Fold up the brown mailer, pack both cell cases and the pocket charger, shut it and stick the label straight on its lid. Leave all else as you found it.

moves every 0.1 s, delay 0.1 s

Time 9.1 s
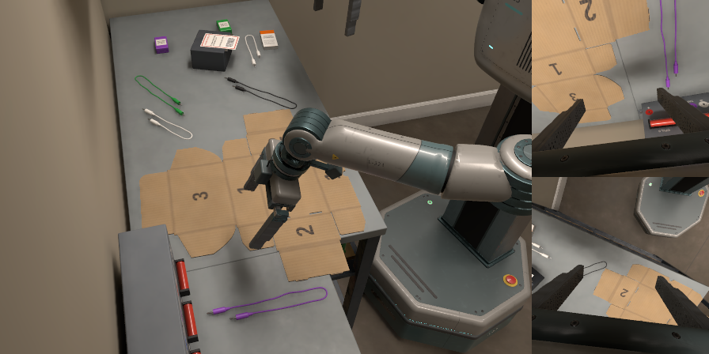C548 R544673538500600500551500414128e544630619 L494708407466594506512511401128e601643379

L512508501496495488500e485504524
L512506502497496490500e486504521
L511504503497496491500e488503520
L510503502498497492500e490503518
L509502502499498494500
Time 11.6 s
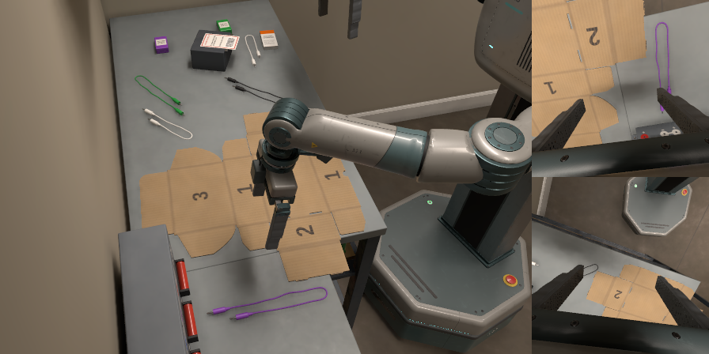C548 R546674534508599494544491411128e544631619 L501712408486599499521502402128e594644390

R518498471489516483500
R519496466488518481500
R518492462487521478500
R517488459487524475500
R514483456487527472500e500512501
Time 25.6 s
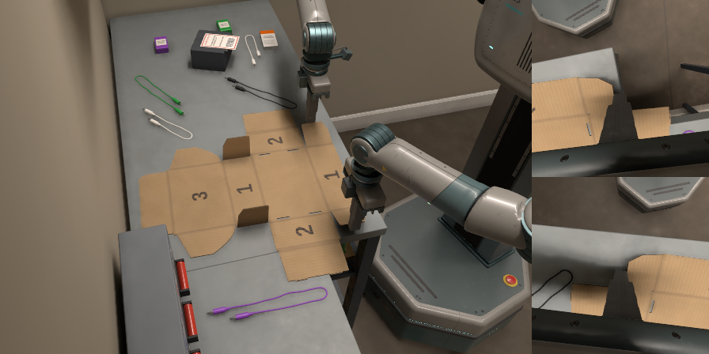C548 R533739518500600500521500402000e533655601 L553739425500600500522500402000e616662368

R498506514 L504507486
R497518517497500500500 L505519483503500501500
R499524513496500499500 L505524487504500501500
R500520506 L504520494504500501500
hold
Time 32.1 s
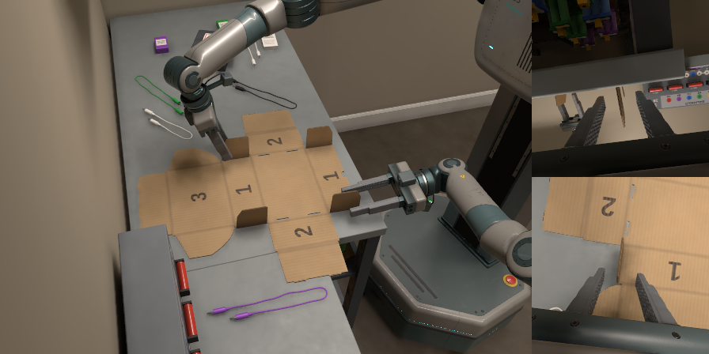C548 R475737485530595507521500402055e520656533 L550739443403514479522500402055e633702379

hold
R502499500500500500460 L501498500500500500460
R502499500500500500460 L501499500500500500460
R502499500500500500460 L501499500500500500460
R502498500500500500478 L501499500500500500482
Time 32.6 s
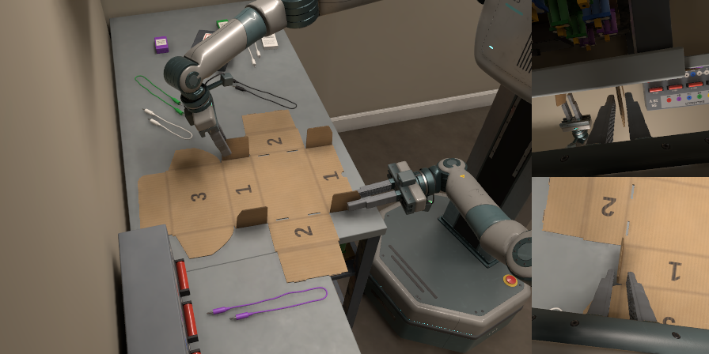C548 R475737485530595507521500402013e520656533 L550739443403514479522500402009e633702379

hold
hold
R502497501499500503500 L500498499501500497500
R503494501498500508500 L497496499502500492500
R505491502497500513500 L495494499503500486500e489482492
R507490502496499518500 L494493499503500482500e485476491
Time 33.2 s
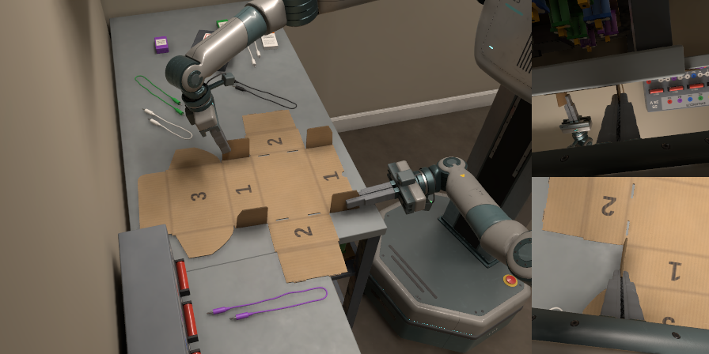C548 R475737485528596506521500402002e520656537 L550739442404518479521501402002e633701378

R509488503496499521500 L493492499504500478500e481471490
R511488503495499522500 L492493498505500475500e480467490
R513488503495500523500 L491493498506499473500e477463491
R514489503494499524500 L491493498506499473500
R515490503494499524500 L491494498505499473500
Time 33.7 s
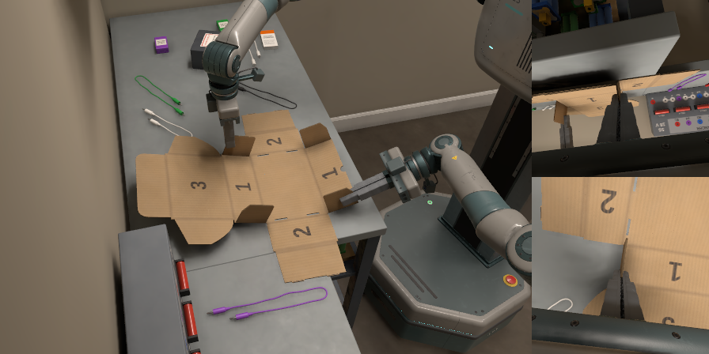C548 R478733486499600501521501402002e519651560 L546736442414547482521500402002e626690373

R515491503494499524500 L490495498505499473500
R516492503495499523500 L490496497505499473500e477461498
R516493502495499523500 L490498497506499473500
R517495502495499523500e505505517 L490499497506499473500
R517496502495499523500e505509514 L489500497505499473500
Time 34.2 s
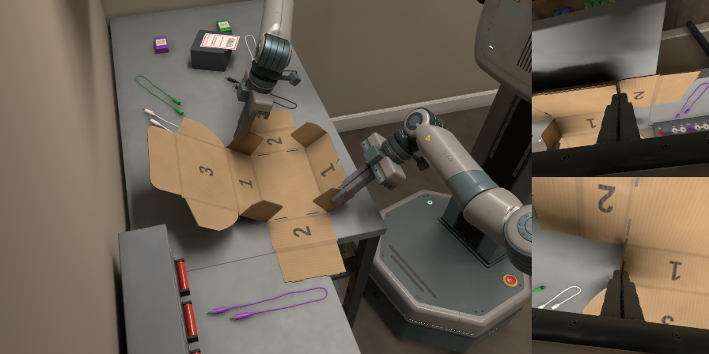C548 R484729487465593493520500402002e521651575 L542734441438577487521500402002e617674372

R518497502495499523500 L489501497505499473500
R518499503495499523500 L489502497505500473500
R518501502496499523500 L490503497505499473500
R517502503496498523500 L490504498505499474500
R517504502496499523500 L490505498505499474500
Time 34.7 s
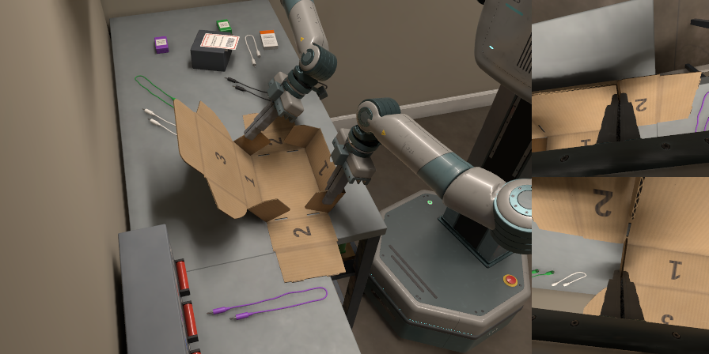C548 R490728489435575487520500402002e524657579 L537734440473596494521500402002e607663377

R516506503496499523500 L490506498505500474500
R516508503496499523500e507533491 L491507498505500474500
R516510503496499522500e508533489 L493506498504500480500
R515511503496499522500e509534487 L496504499
R512511502497500517500 L499502499501500496500
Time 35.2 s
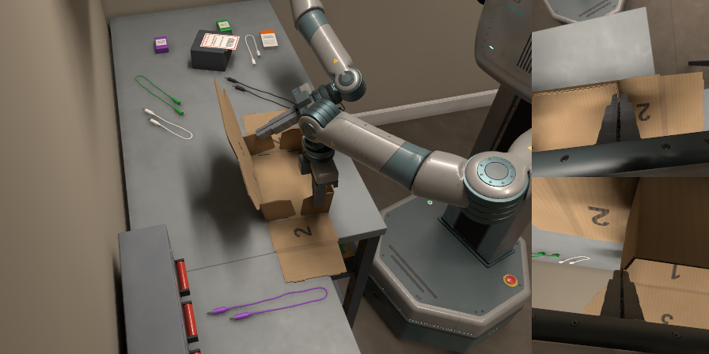C548 R497729490413546481521500402002e527670578 L533736439510599502521500402002e597661390

R508509501
hold
hold
hold
L501501500500500500540
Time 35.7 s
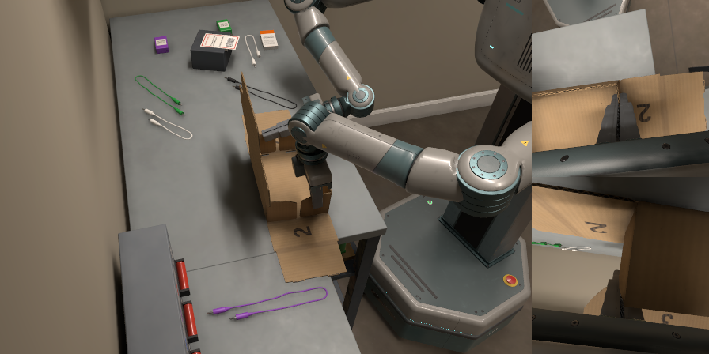C548 R499730491407530480521500402002e529678575 L532736439514599503521500402002e595661393

L501500500500500500540
L501495499501499502532
L498474498503497511500
L494453494505494522500e526481454
L490445477507492531500
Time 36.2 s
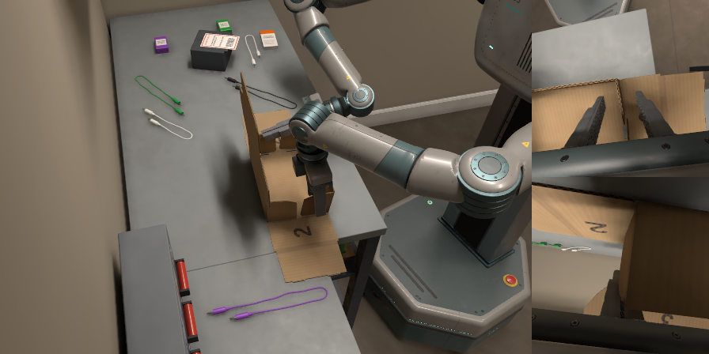C548 R499730491407530480521499402002e529677575 L532735439511599504522502402055e596661391

R501506500501500498500 L489450458508491535500
R501506501499500498500 L488467439509490536500
R501506502497500497500 L487482429510490537500
R501506504494500497500 L487492423509490537500
R500506505493500496500 L487496421509490537500
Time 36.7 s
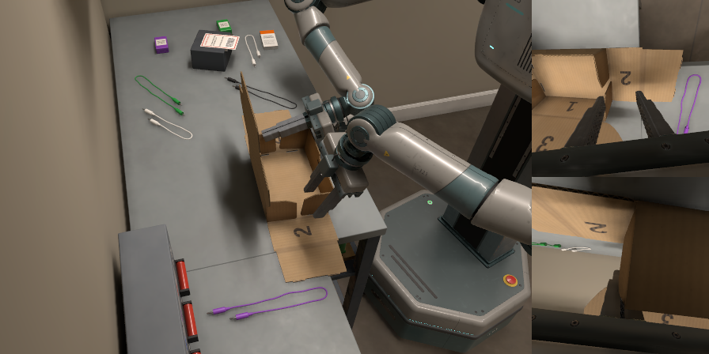C548 R499730491407530479521498402002e529677575 L527718422464592512528524407055e620659364

R500506505492500496500 L488496419508490537500
R500506505493499496500 L489498420508491537500
R500506505493499496500 L490511428507492533500e567539489
R500506504493499496500 L492528439506493527500
R501506503495500497500 L493549465503495518500
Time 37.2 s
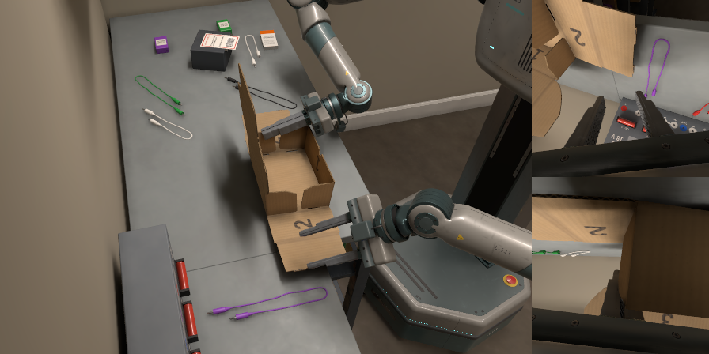C548 R499730493408530476522487403002e530677581 L522717390422561514522548415055e654674350

R501506502 L495563488
L497553503
L499533506
hold
hold
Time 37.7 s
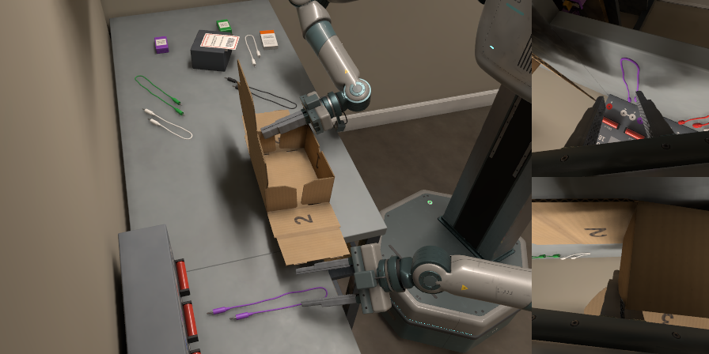C548 R499730493408529474521483404002e531677583 L520736382413548512517553417055e661690356

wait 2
L500500500
L500500501
R501506499502500498500 L499498508501500500500
R502506498504500499500 L497494518502500501500
R502506496507500499500e495499487 L496487525503500501500
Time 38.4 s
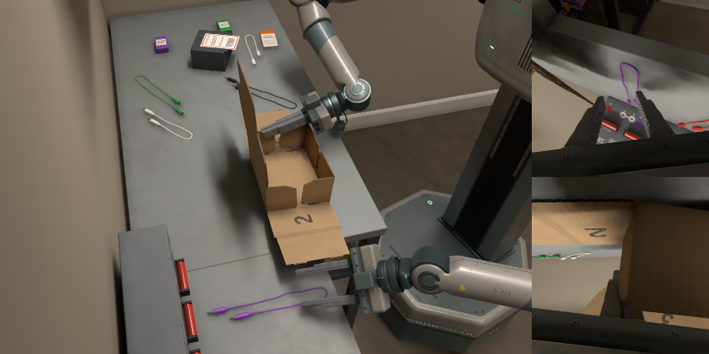C548 R499730493408529475521483404002e531677583 L520737383413548512518553417055e660691356

R502506495510500500500 L495480528503500501500
R502506493511499500500 L493474538504501501500
R502506493511499501500 L492471541
R502506495509499500500 L491468544503500500500e481505510
L490466549503500501500e477506512
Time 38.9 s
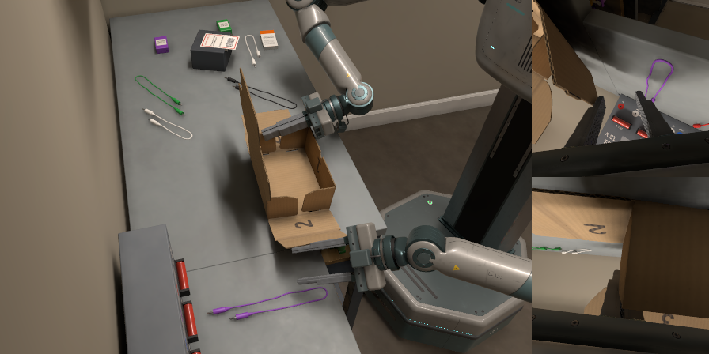C548 R499730491407530479521496402002e529677577 L518730394412546514517557420054e658694359

L489470554504500501500
L489477559505501501500
L487489564507501502500
L487499565509500502500
L489510561
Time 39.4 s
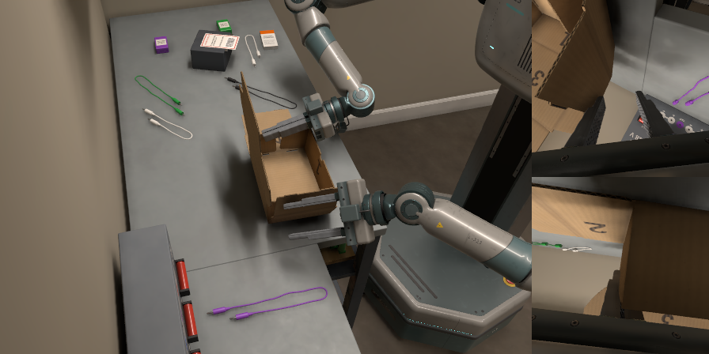C548 R500730491407530480520500402002e529678575 L513719416412544517517562423054e648699367

L490516552502500501500e481527538
L493516537495500499500e482515527
L496512524488501498500e481503517
L498509513482500496500e480496511
L499509507478500496500e478492508
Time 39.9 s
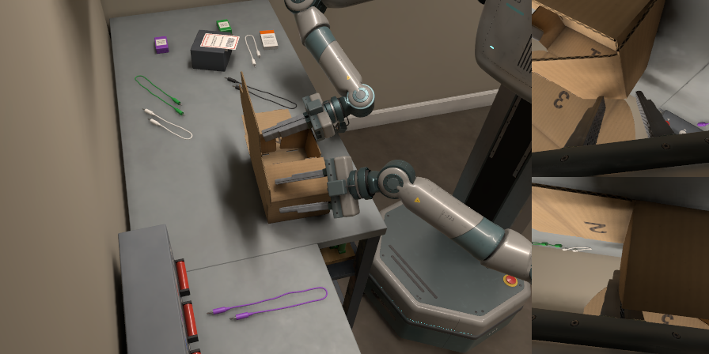C548 R500730491407530480521500402002e529678575 L509724435412544517516563424055e640709380

L500511505477500495500
L500513504476500494500
L500516503475500494500
L500518502475500494500
L501521499476500495500
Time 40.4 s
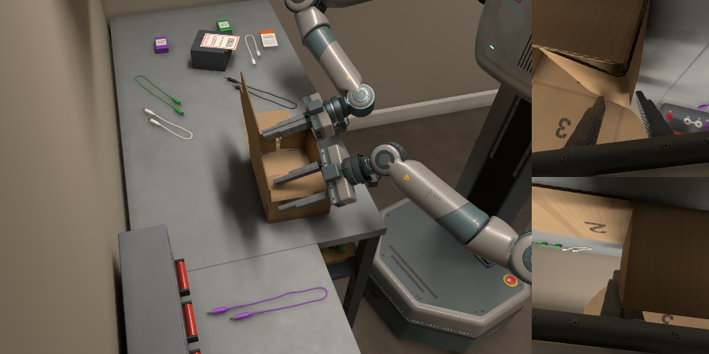C548 R500730491407530480521500402002e529678575 L508728438415552502519535408055e631706384

L501522495477500495500
L500523488480500495500
L498520482484500496500e492493501
L497514483490500497500
hold
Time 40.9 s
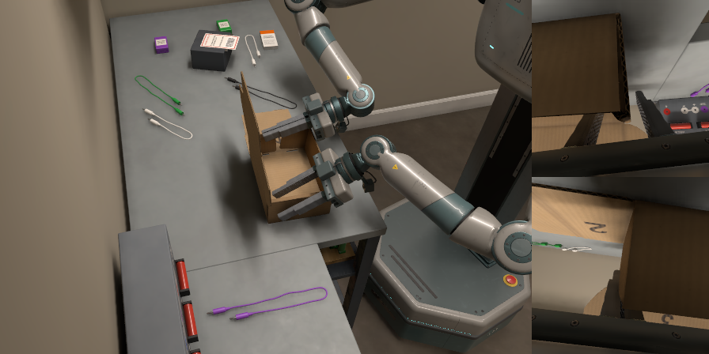C548 R500730491407530480521500402002e529678575 L508737436418556486521505402055e626705388

hold
hold
hold
hold
L501500499499500500460
